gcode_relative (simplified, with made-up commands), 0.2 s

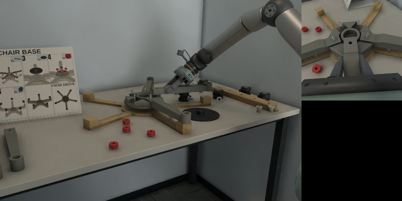R 720 -101 87, 52 56 -64, 73 -68 1, 36. Camera 75 974 427, 54 -79 -30, -82 -57 1

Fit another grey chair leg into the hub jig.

G91 G1 X-0.1 Y-1.4 Z-2.5 A0.0 B0.0 C0.0 S25.7
